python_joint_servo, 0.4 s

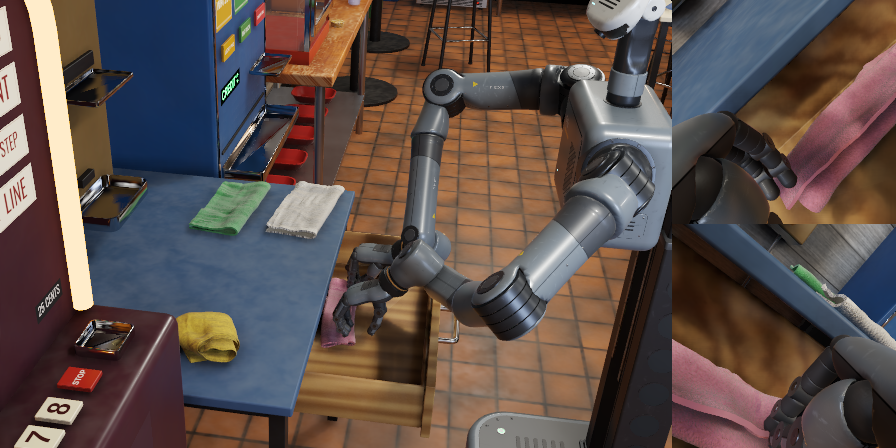R joints 82 29 -120 96 -162 77 -42, 544 -105 663, 38 -10 -92, 89 -23 40, 0, tips 15 43 123, 24 51 125, 6 46 124, -13 47 121. L joints 43 55 -85 114 7 -59 89, 508 100 690, 4 2 -100, -99 13 -4, 32, tips 17 -23 124, 26 -71 124, 6 -71 124, -15 -71 121. Torso joints 572. Base. Camera 403 1498 1705, 10 -87 -48, -99 -14 3
right.servo_j([1.434, 0.507, -2.092, 1.678, -2.830, 1.351, -0.735])
right.gripper.move(0.000)
right.move_thumb(0.015, 0.043, 0.123)
right.move_index(0.024, 0.051, 0.125)
right.move_middle(0.006, 0.046, 0.124)
right.move_ring(-0.013, 0.047, 0.121)
left.servo_j([0.756, 0.965, -1.488, 1.986, 0.122, -1.031, 1.552])
left.gripper.move(0.032)
left.move_thumb(0.017, -0.023, 0.124)
left.move_index(0.026, -0.071, 0.124)
left.move_middle(0.006, -0.071, 0.124)
left.move_ring(-0.015, -0.071, 0.121)
torso.move(0.572)
base.move(0.000, 0.000, 0.000)

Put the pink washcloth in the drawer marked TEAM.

right.servo_j([1.440, 0.510, -2.091, 1.682, -2.825, 1.350, -0.738])
right.move_thumb(0.022, 0.074, 0.106)
right.move_index(0.022, 0.029, 0.114)
right.move_middle(0.006, 0.037, 0.118)
right.move_ring(-0.012, 0.047, 0.121)
left.move_thumb(0.017, -0.023, 0.123)
left.move_index(0.026, -0.071, 0.125)
left.move_middle(0.006, -0.071, 0.125)
left.move_ring(-0.015, -0.072, 0.121)
